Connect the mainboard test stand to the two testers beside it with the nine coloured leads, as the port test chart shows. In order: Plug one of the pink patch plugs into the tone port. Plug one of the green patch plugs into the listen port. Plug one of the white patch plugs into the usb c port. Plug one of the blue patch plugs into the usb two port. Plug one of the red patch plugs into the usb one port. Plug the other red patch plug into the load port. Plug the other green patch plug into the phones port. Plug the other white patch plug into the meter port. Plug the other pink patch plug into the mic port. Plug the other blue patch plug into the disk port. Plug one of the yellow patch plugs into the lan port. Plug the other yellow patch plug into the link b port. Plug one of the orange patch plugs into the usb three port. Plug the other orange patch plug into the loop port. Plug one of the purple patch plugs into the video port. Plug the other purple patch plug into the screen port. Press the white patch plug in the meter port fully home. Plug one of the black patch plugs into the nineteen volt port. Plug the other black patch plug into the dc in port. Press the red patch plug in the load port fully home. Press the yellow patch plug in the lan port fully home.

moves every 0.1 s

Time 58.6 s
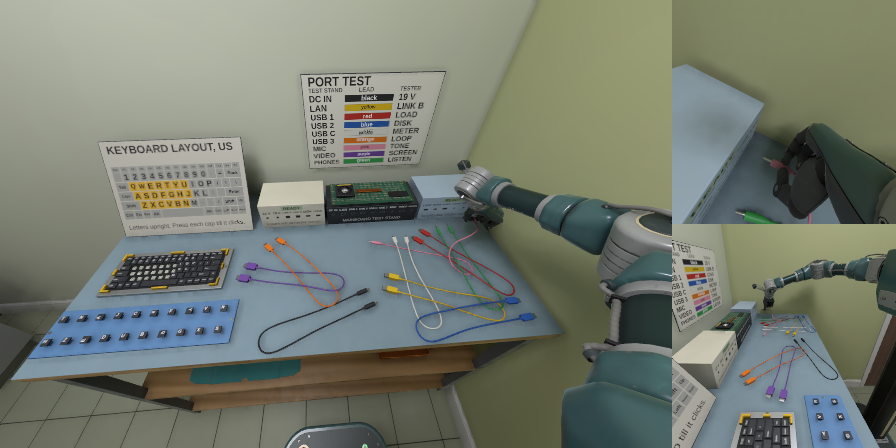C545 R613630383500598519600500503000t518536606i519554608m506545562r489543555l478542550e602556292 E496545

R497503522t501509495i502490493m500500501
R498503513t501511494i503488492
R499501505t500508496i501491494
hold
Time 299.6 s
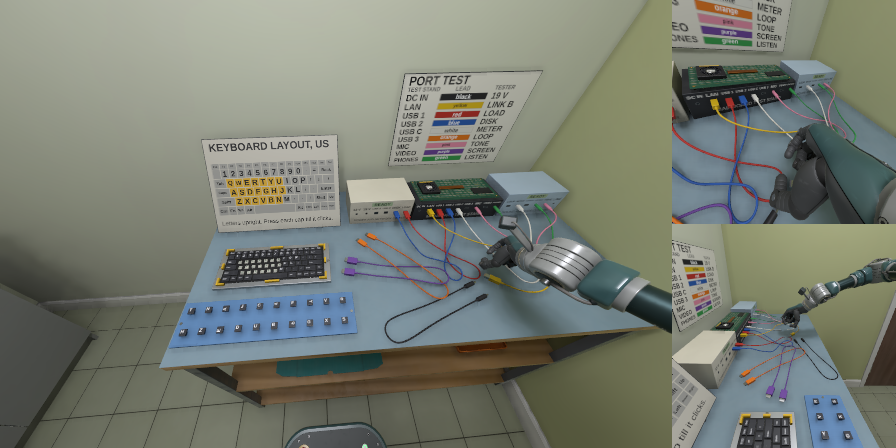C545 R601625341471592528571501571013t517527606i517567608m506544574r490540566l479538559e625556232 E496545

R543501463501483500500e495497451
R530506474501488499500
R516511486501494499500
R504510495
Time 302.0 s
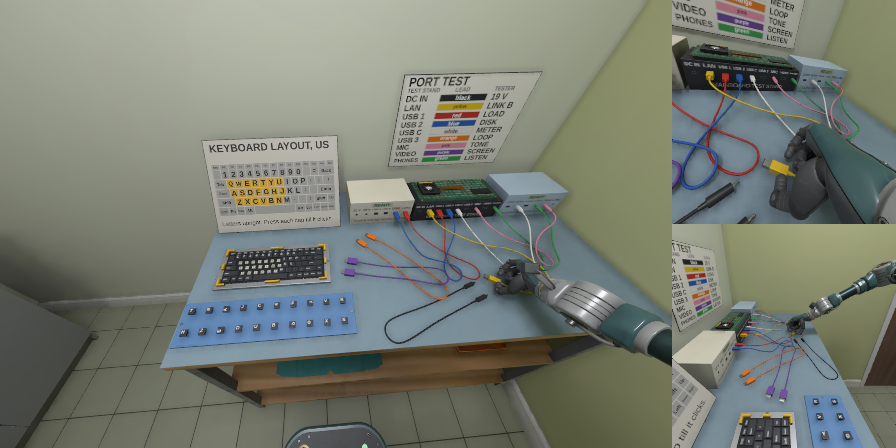C545 R613642334470591528555492583013t517527606i517567608m506544574r490540566l479538559e625560227 E496545

R498512500
hold
R500502498
hold
R500501499t499499501
Rt499498502
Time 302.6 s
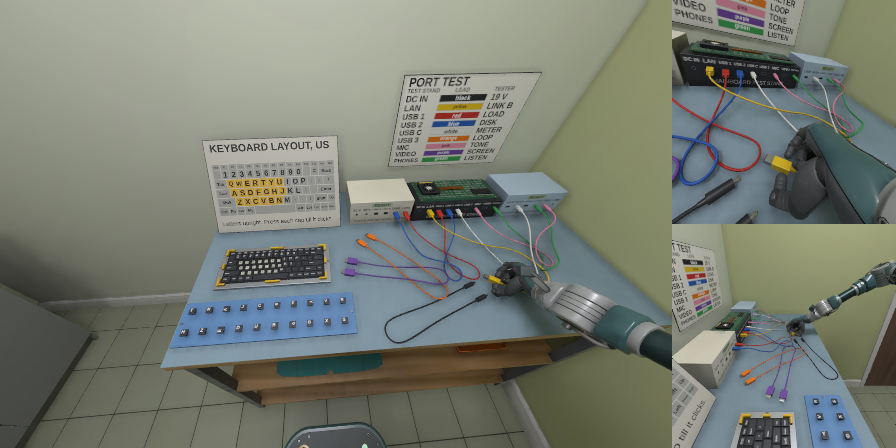C545 R613644334470591529555492583013t518528606i517567608m506544574r490540566l479538559e625561229 E496545

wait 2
R500500498
Rt498498502
R501500498
hold
Rt498498501
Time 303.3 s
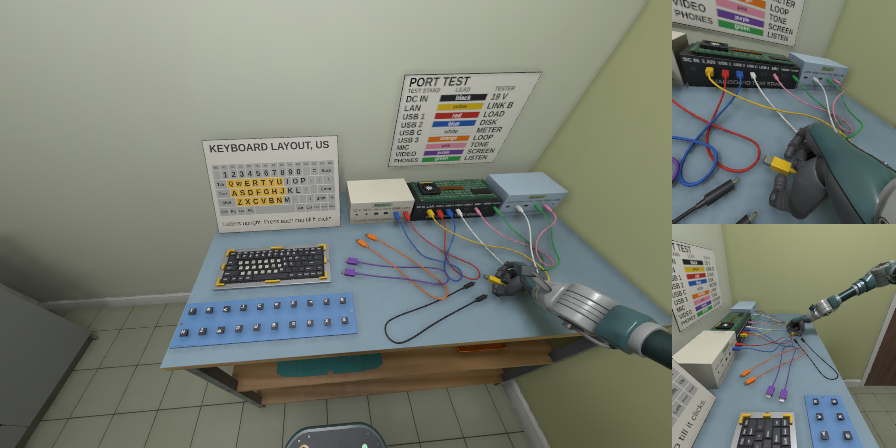C545 R613644334470591529555492583013t518527607i517567608m506544574r490540566l479538559e625560228 E496545

Rt498498501
Rt499502500i500497500
Rt499504500i500495500
Ri500495500
Rt500504500i501495500
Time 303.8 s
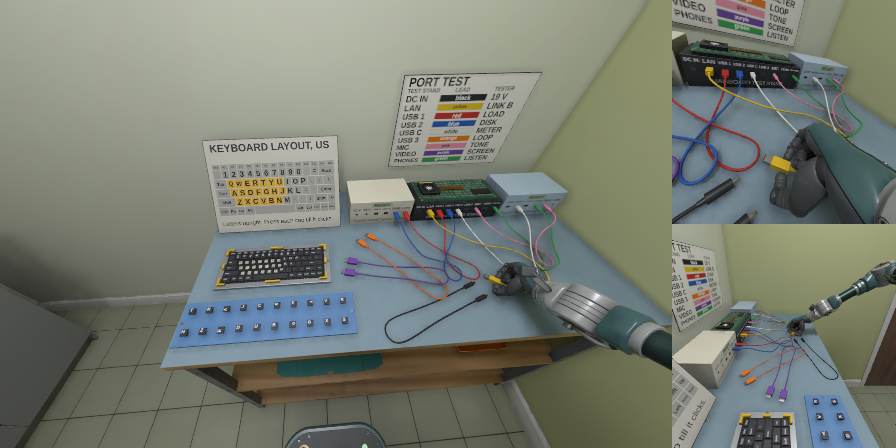C545 R613644333470591529555492583008t518530607i518562608m506544574r490540566l479538559e625560229 E496545

Rt499503500i500495500
Ri500495500
Rt499503500i501495500
Rt500502498i501497498
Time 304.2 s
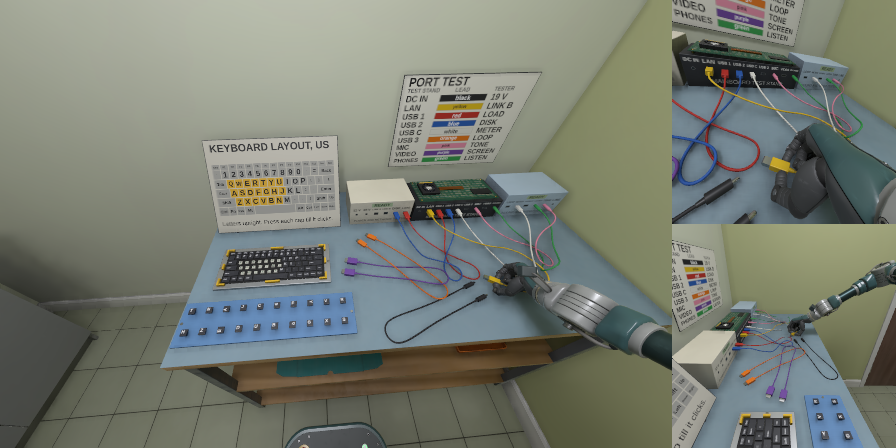C545 R613644333470591529555492583004t518532607i518558609m506544574r490540566l479538559e625560228 E496545

Rt501509495i502491494m500500497r500500498l500501498
Rt501516491i503485490r500500497l501500497
Rt500512494i502488493m500500497r500500497l501501497
Rt500510494i502490494m500500497r500500497l501501497
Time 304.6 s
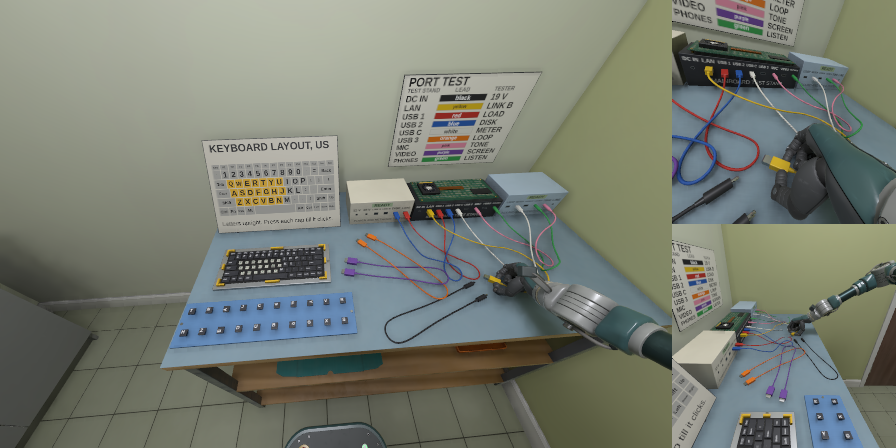C545 R613644333470591529555492583004t519532607i518558608m506544571r490541563l479539556e625560228 E496545

R499500499t500506496i502493496m500500497r500500497
Rm500500497r500500497l500500498
Ri501493496m500500497r500500497l500500498
Rm500500497l500500498
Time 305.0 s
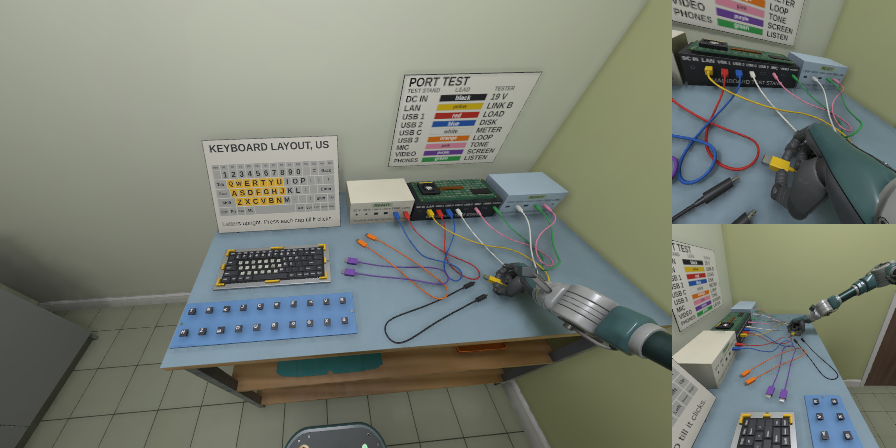C545 R613644333470591529555492583003t519533606i519559608m506544567r490540559l479540553e625560228 E496545

R499498499m500500497r500501497l500501498
R498493500
R496487502500501500500m500501498l500501499
R490481507499503501500r499501499l500501499
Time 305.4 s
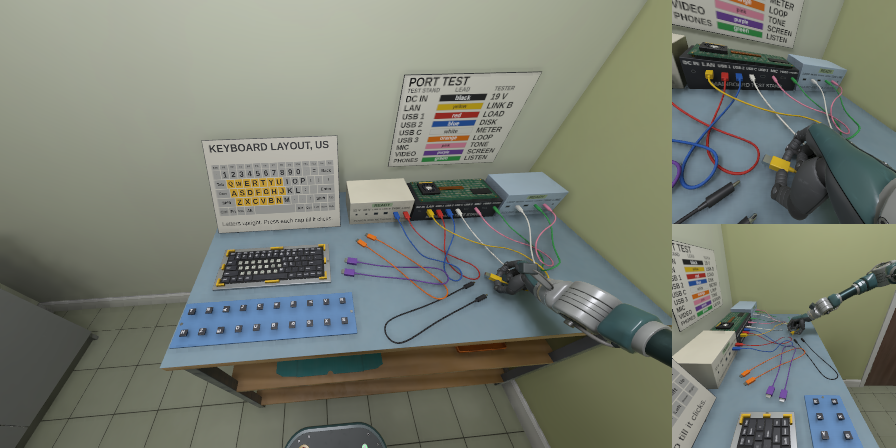C545 R613641334471591529556492583004t519533606i519559608m506544564r490541557l478541551e625560227 E496545

R482478512497505502500
R477478516496506503500
R474480517496508503500
R472483518497510503500r500501500
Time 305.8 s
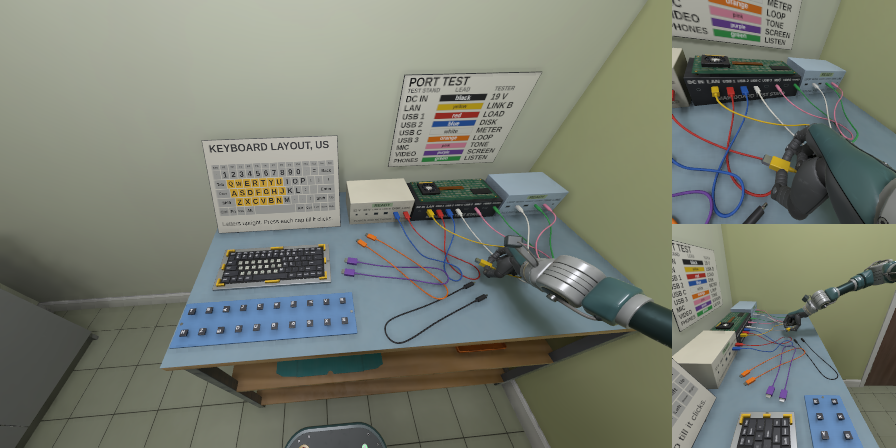C545 R604632340470591527564499577004t519533606i519559608m506545563r490542556l478542551e625559233 E496545

R469487518498511502500
R467492518499512501500
R465495517500512500500
R465497517500513500500
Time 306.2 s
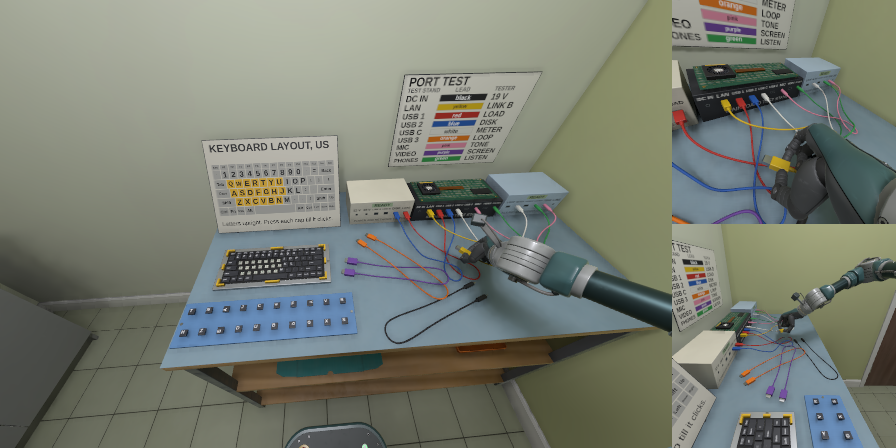C545 R592630347473591530575500566004t519533606i519559608m506545563r490543556l478542551e624557247 E496545

R465497517500513500500
R466497517500513500500
R466496517500513500500
R465496517500513500500
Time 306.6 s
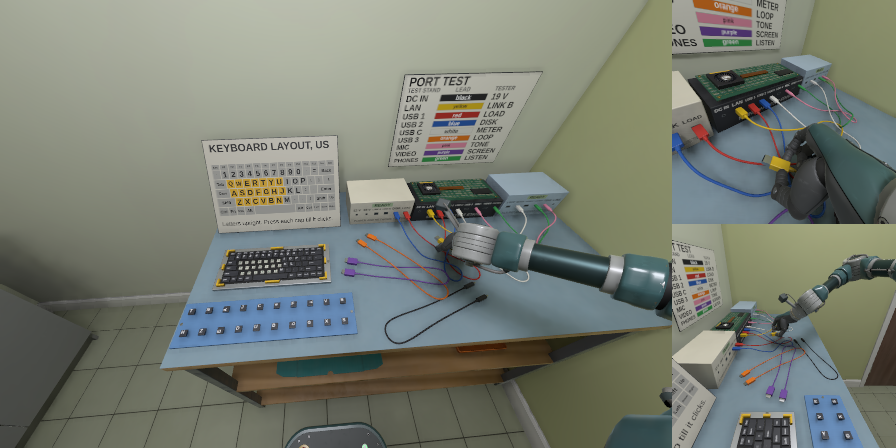C545 R577628355480591536587500549004t519533606i519559608m506545563r490543556l478542551e619555267 E496545

R466497516499513499500
R470497514499511499500e477495540
R476497511500509500500e481496530
R487497505e487498517
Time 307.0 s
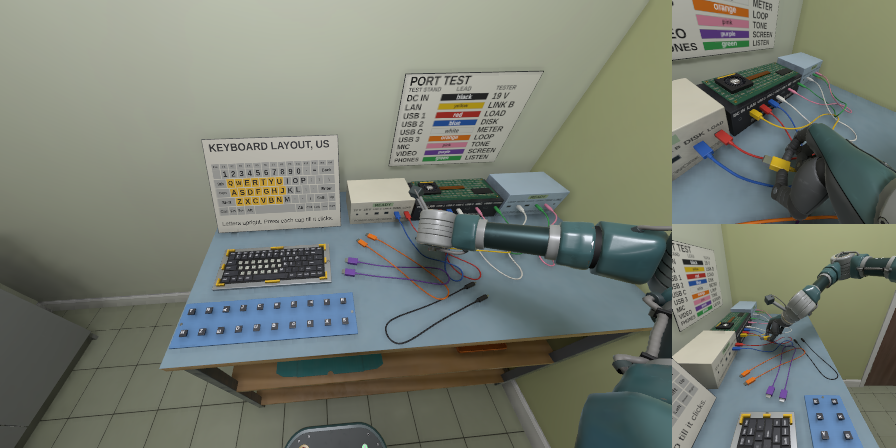C545 R567627360485591538593500537004t519533606i519559608m506545563r490543556l478542551e610553284 E496545

R495499500500502500500
hold
hold
hold
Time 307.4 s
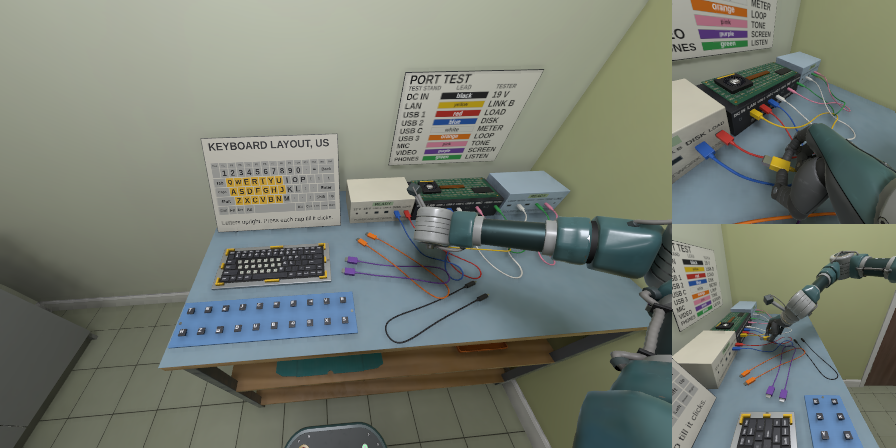C545 R566626361486591538594500535004t519533606i519559608m506545563r490543556l478542551e608551285 E496545

hold
hold
R491500504500503500500
R482501508500506500500
R474501512500508500500i501491495
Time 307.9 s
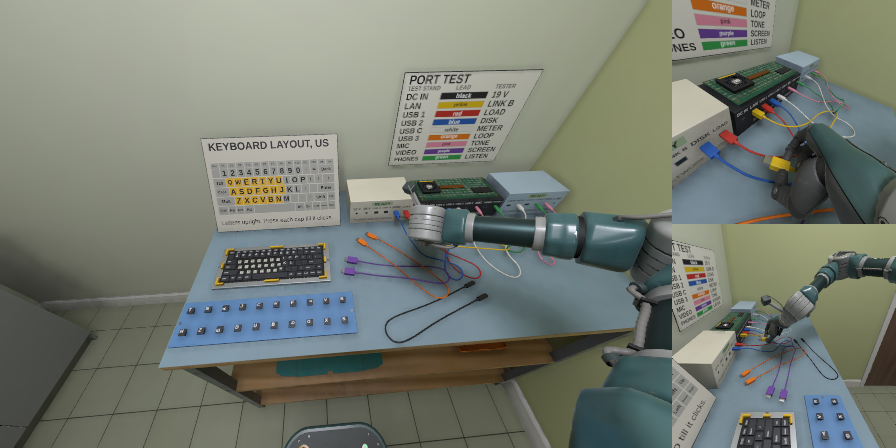C545 R563626363487591538595500531004t518533606i519559608m506545563r490543556l478542551e605552290 E496545

R472501513500510500500i501492496
R472502512500510500500
R472502512500510500500t501505497
R475502513500509500500
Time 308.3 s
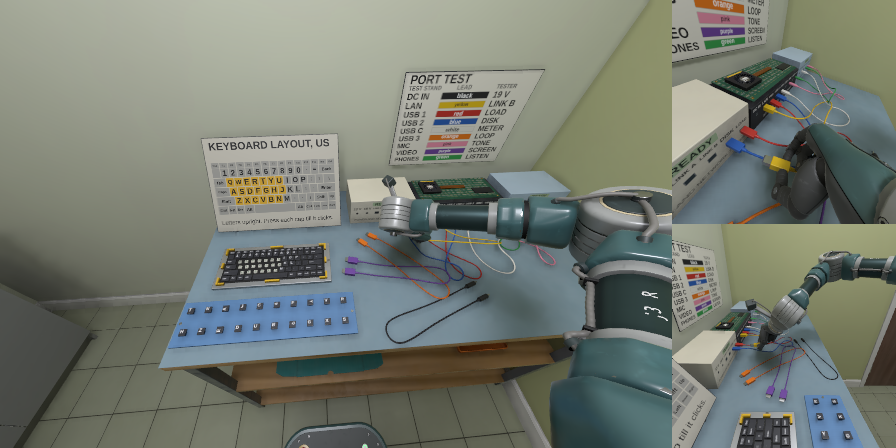C545 R553627368493591540598500518004t518533606i518559608m506545563r490543556l478542551e593553301 E496545

R477503515500508500500
R482504515500506500500
R485504513500504500500
R492502507
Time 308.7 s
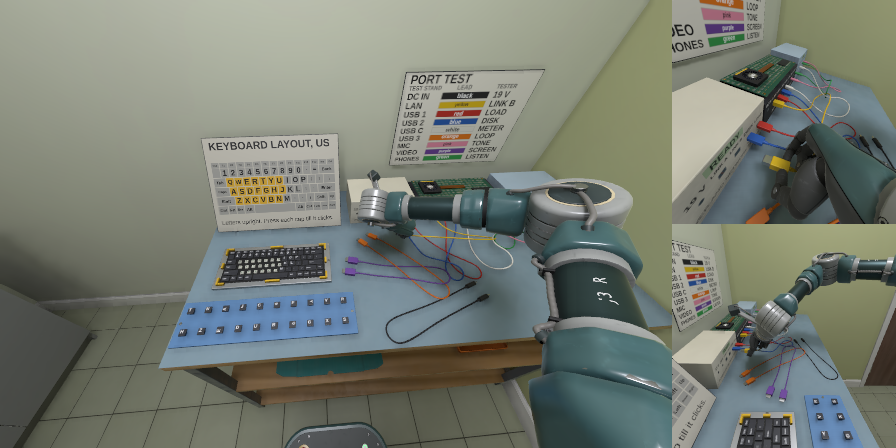C545 R545629374496592540600500509004t519533606i518559608m506545563r490543556l478542551e583556307 E496545

hold
hold
R499500499
hold
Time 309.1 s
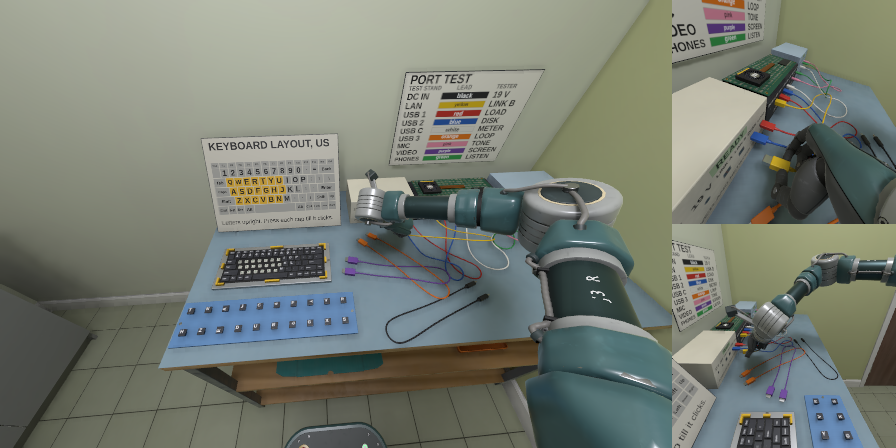C545 R544629375496592540600500509004t519533606i518559608m506545563r490543556l478542551e582556308 E496545

hold
hold
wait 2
R500498499
hold
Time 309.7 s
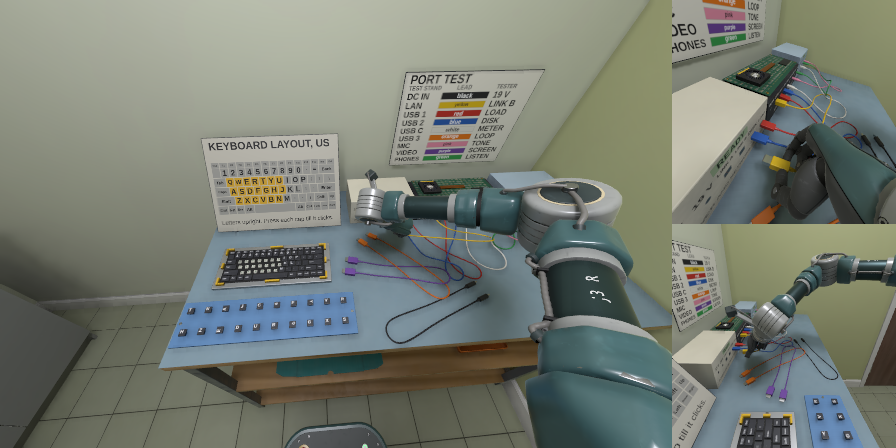C545 R544629375496592540600500509004t519533606i518559608m506545563r490543556l478542551e582556308 E496545

hold
hold
R500499502500502498500
R500499506499504497500i502491495
R498500511498504496500
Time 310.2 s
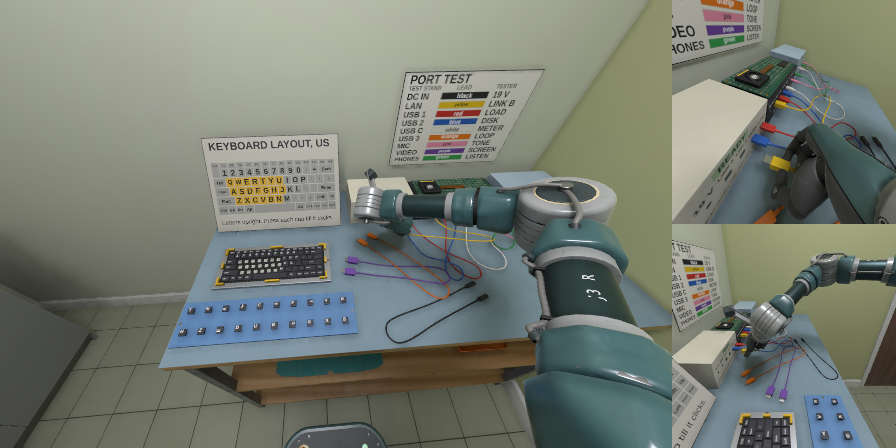C545 R545629376498592540600499507004t519533606i518559608m506545563r490543556l478542551e580556309 E496545

R498502514498503497500
R498504514
R499504511
R499502506
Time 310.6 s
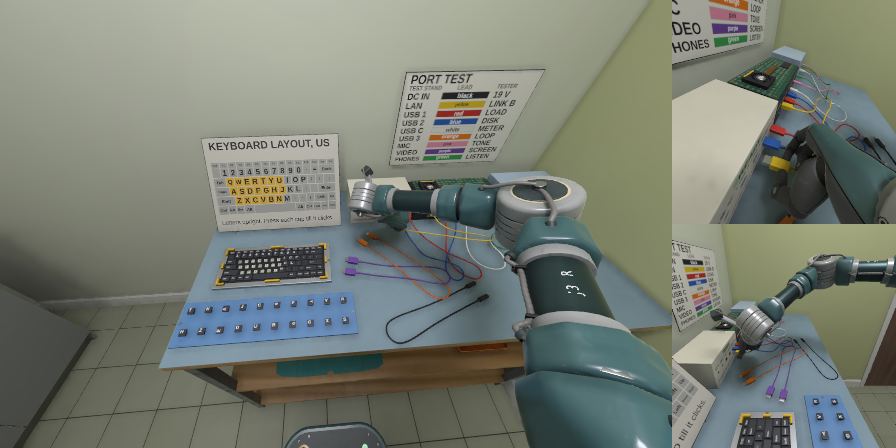C545 R545631382503593538600496504004t519533606i519559608m506545563r490543556l478542551e575558312 E496545

hold
hold
Rt500508496i501489495
hold
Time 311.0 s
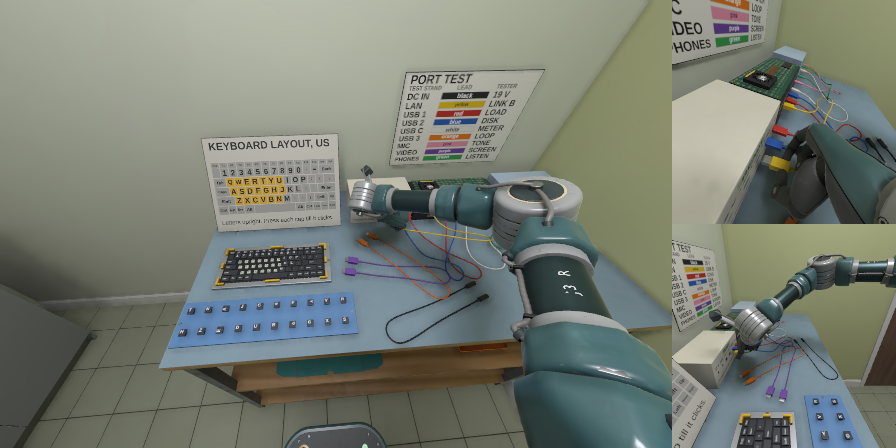C545 R545631383503593538600496504004t519533606i519559608m506545563r490543556l478542551e574558312 E496545

hold
hold
R498500500500501500500
R498501502500502500500
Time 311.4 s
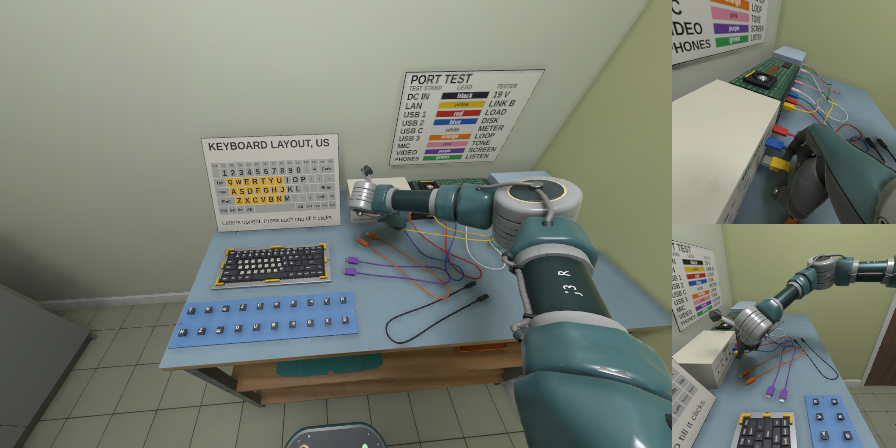C545 R545631383503592538600496503004t518533607i518559608m506545563r490543556l478542551e574558312 E496545

R497501503500502501500
R498500504500502501500
R499500504
R499499504
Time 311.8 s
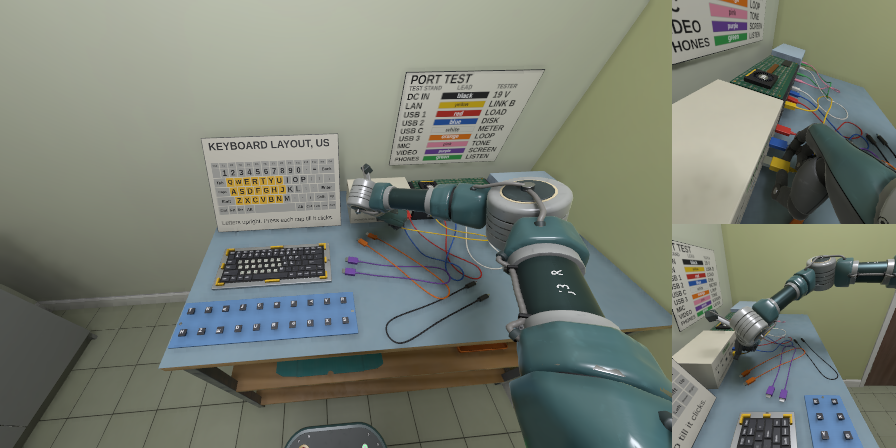C545 R544632385503593538600497501004t518533607i518559608m506545563r490543556l478542551e572559313 E496545

hold
Rt500510495i502488494
R499499501t501512493i503486492
Rt501515492i503485491
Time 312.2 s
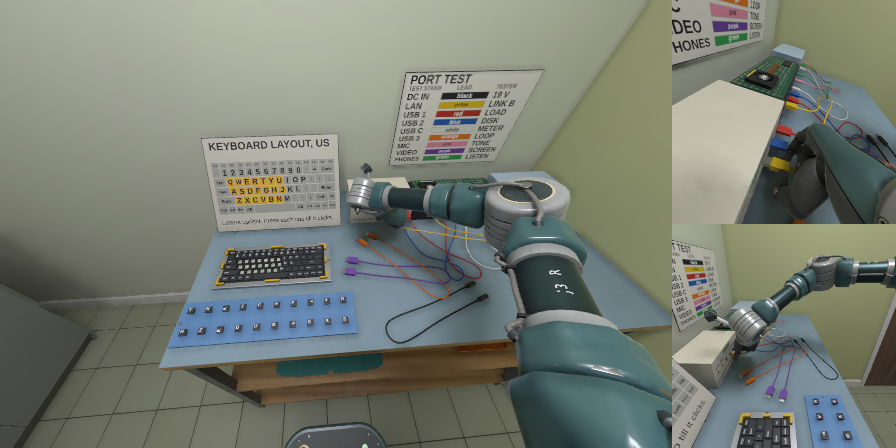C545 R544632385503593538600497501004t518533607i518559609m506545563r490543556l478542551e572559313 E496545

Rt502517491i504483490
Rt502518489i504481488
Rt502520487i504480486
R499499501500500503500
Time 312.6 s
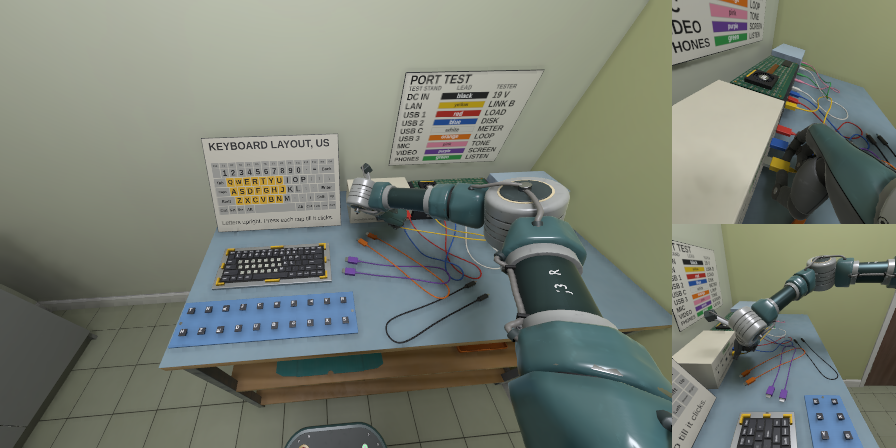C545 R544632385503593538600497500004t518533607i518558609m506545563r490543556l478542551e572559313 E496545

R499499502501500504500
R499499502501500498500
R499499502500499493500
R499499502500499498500
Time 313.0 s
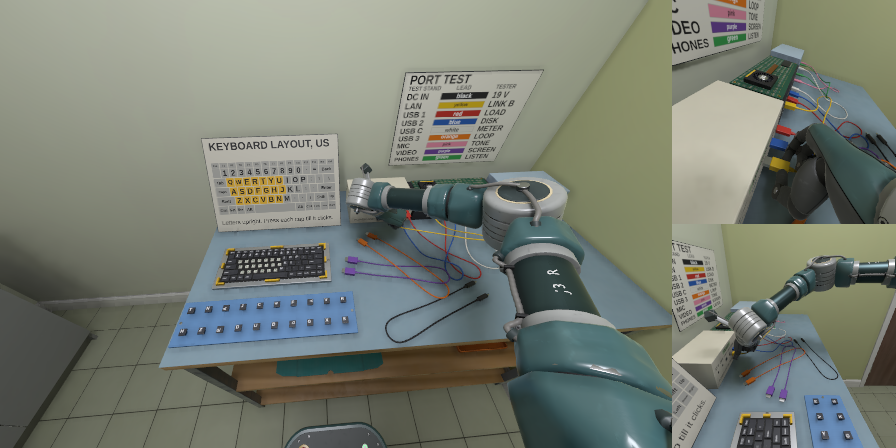C545 R544632386503592538600496500004t518533607i518558609m506545563r490543556l478542551e570559314 E496545

R499499503500499506500
R500499503500499505500
R499499503500499499500
R499499503500500496500
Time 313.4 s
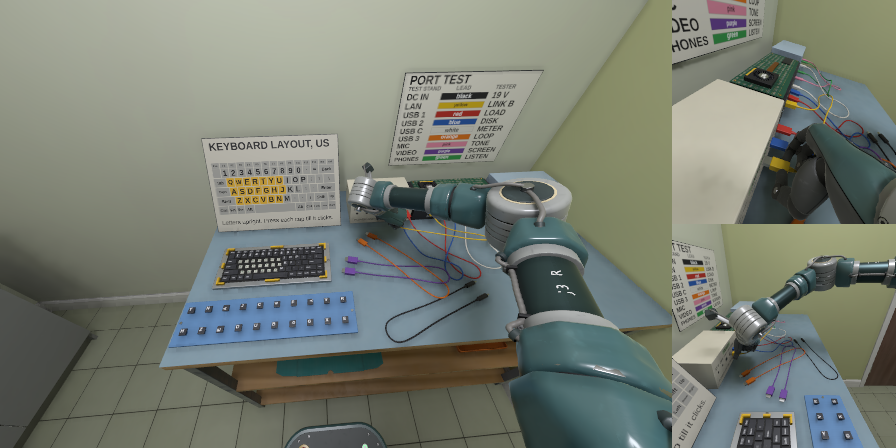C545 R544632386501593538600499500003t518533607i518558609m506545563r490543556l478542551e572559314 E496545

hold
hold
R499499504501500501500t502521487i505478486
R499499505501501501500t502522486i505478485
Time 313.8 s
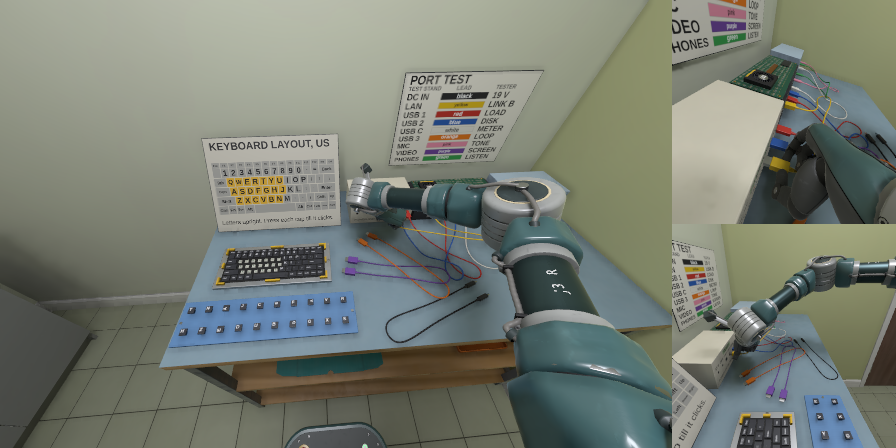C545 R544632386503593538600497499003t518533607i518559609m506545563r490543556l478542551e571559314 E496545

R499499506500502501500
R499498507500502501500
R499498508500501504500
R500498508501500505500
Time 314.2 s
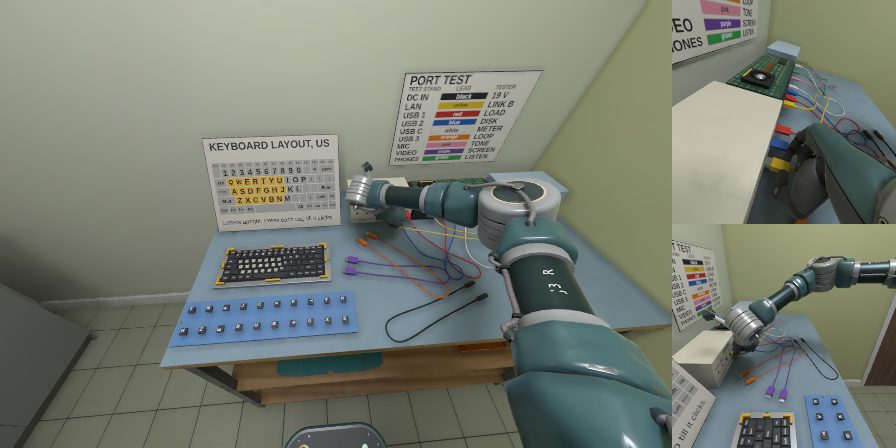C545 R544632387503593537600499495003t517533607i518559609m506545563r490543556l478542551e570560315 E496545

R500499508500499499500
R499499509500499493500
R499499510500499498500
R500499510501498506500
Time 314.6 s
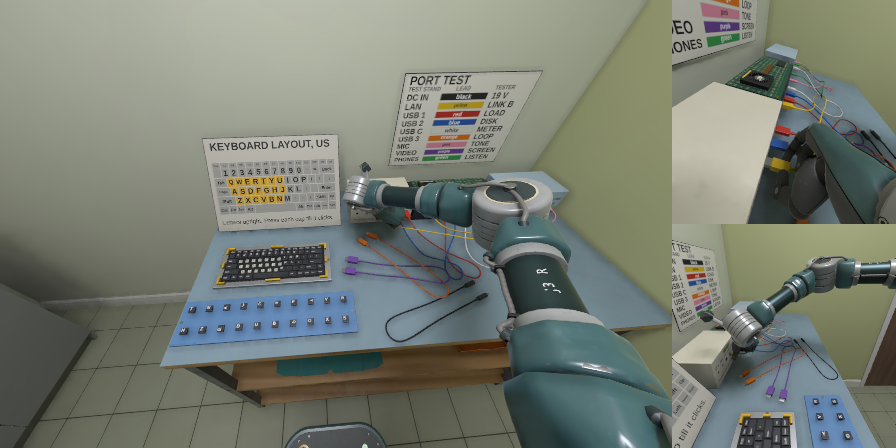C545 R544632387507593537600495494003t517534607i518559609m506545563r490543556l478542551e568560316 E496545

R500499511501498502500
R500499511500498494500
R499500512500498499500
R500499513500498507500
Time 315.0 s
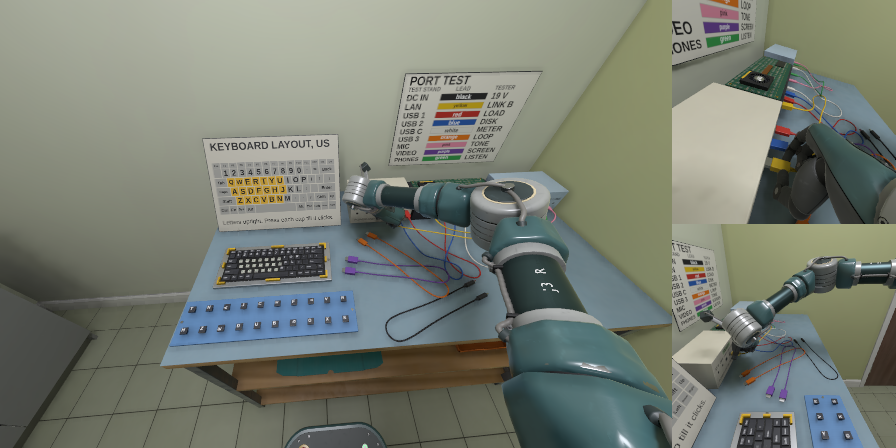C545 R544632388506592538600496493003t517534607i518559609m506545563r490543556l478542551e568560316 E496545

R500499513500498506500
R500500514500498499500
R499500514500497497500
hold
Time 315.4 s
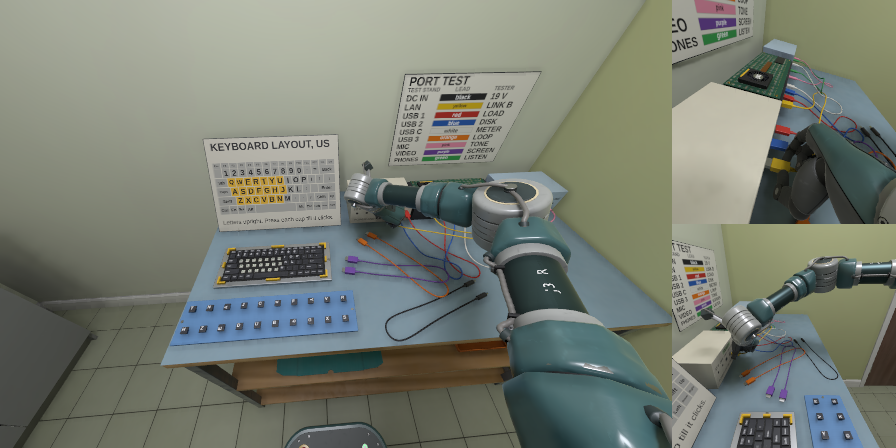C545 R544632389505593537600498492003t516534607i518559609m506545563r490543556l478542551e568561317 E496545

hold
R500499510t503519488i504480486m500500499
R501499506500495500500t503517490i504481488
R501499503500495500500t503516491i504483490
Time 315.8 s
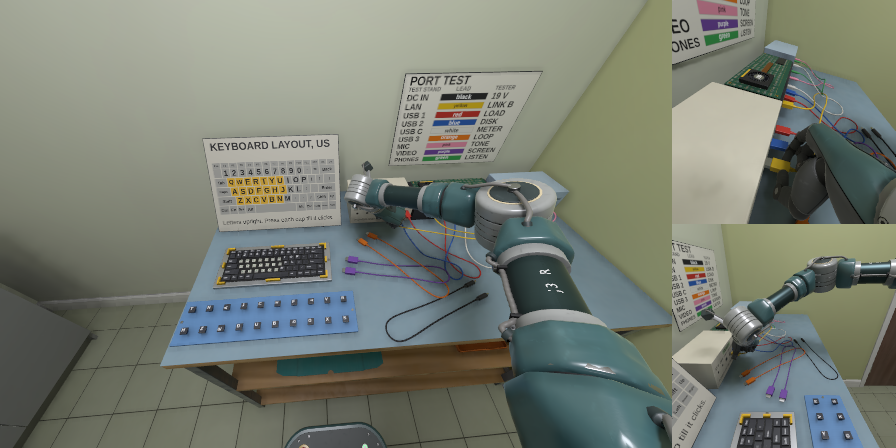C545 R544632388504593538600498493003t517533607i518559609m506545562r490543556l478542551e569560316 E496545

R501499500500495500500t502515492
R500499501500496496500t502514492i503484491
R500498501499498492500i503485491
R499498501499499489500t502513493
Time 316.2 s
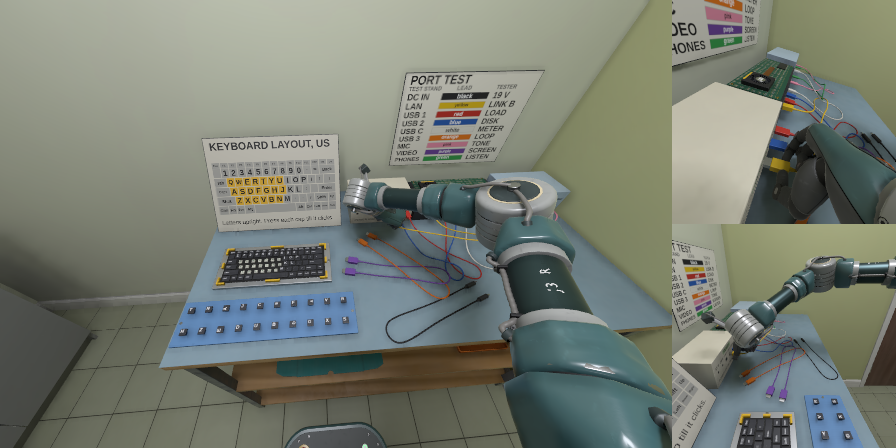C545 R545631386510592537600491496003t517533607i519558609m506545562r490543556l478542551e569560315 E496545

R499497502500499489500
Ri502486492
R499498501500499497500t502512494
hold
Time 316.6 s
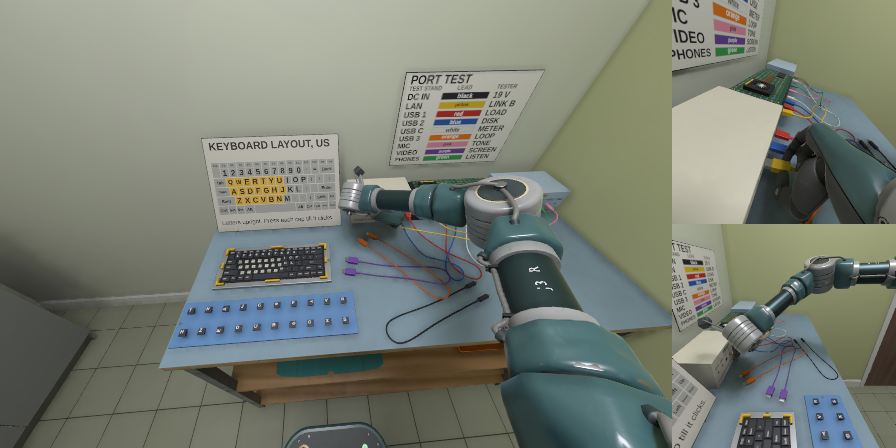C545 R545631386517591537598483497003t516533607i518559610m506545562r490543556l478542551e565560315 E496545

hold
R499499500500500503500t503514492i503484490
R499499501500500505500t504518490i505480487m500500501
R498499502500500501500t504519489i504480486
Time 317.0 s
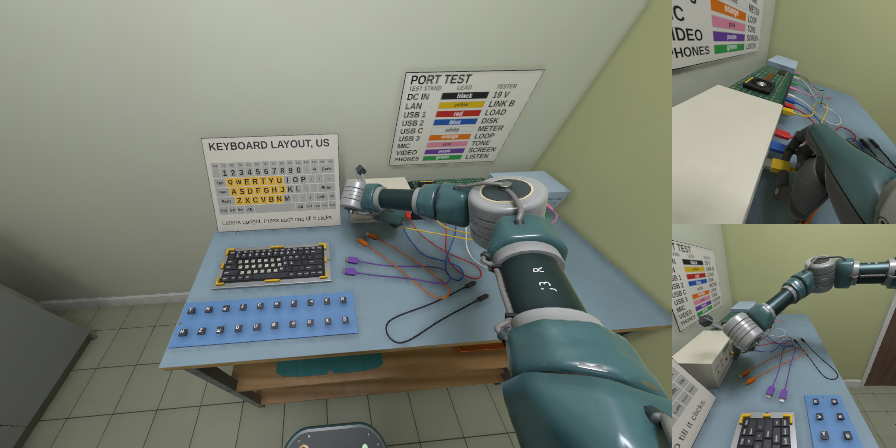C545 R545631386514592537599486497003t516533607i519558609m506545562r490543556l478542551e567560315 E496545

R498499502500500496500
R498499502500501499500
R498499503501501506500m500500499
R498499503501500503500
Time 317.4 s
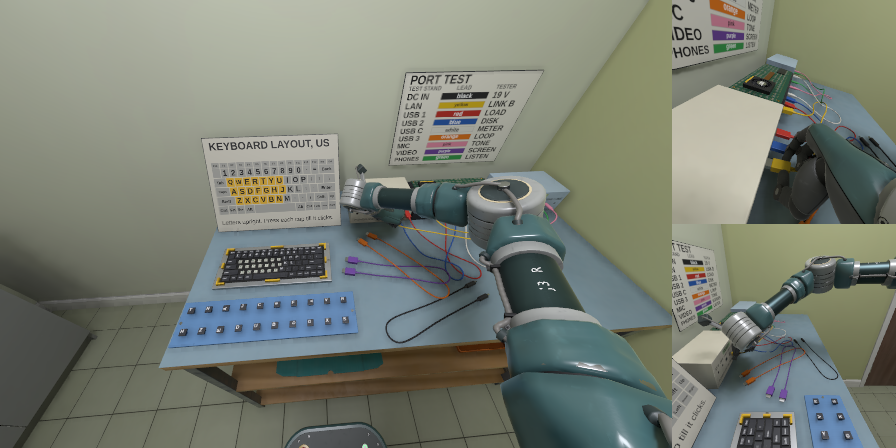C545 R545631387513592537599487496003t516534606i518559609m506545563r490543556l478542551e566560315 E496545

R498499503500500497500
R498499503500500498500
R498498504501501503500
hold
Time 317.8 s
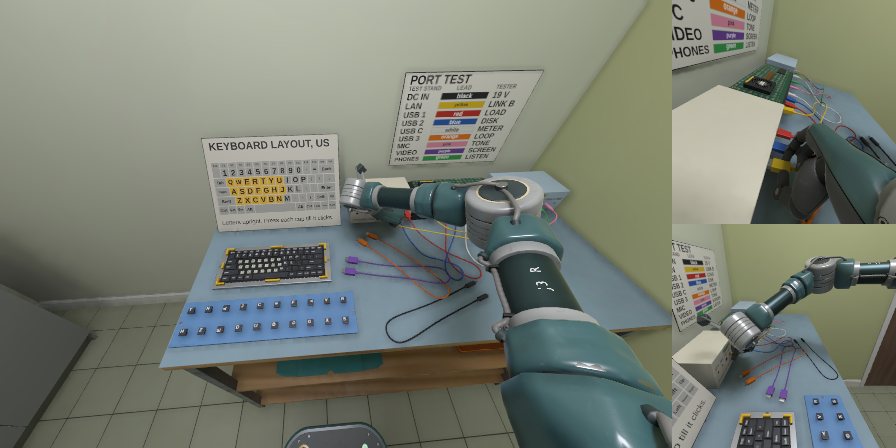C545 R544631387513592537599489495003t516534606i518559610m506545562r490543556l478542551e565560315 E496545

hold
hold
R498499503500499503500t505521487i505478484
R498499504500500504500
